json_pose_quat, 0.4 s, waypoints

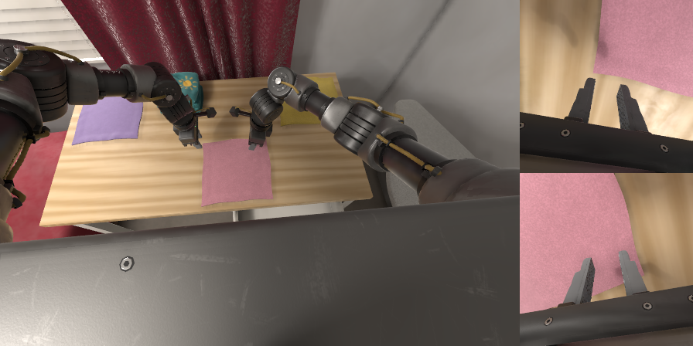R 544 -19 908, 6 21 -98, 99 -16 2, 33. L 563 173 915, 8 -7 -99, -100 -1 -8, 30. Base. Camera 109 -5 1615, 40 -4 -91, -9 -100 0
{"right": {"position": [0.544, -0.019, 0.908], "rotation": [0.061, -0.757, -0.644, -0.091], "gripper": 0.033}, "left": {"position": [0.563, 0.173, 0.915], "rotation": [0.005, -0.708, 0.704, -0.052], "gripper": 0.030}, "base": [0.000, 0.000, 0.000]}

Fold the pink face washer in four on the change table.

{"right": {"position": [0.572, -0.048, 0.892], "rotation": [0.072, -0.719, -0.690, -0.042], "gripper": 0.027}, "left": {"position": [0.575, 0.160, 0.892], "rotation": [-0.030, -0.710, 0.704, -0.011]}}
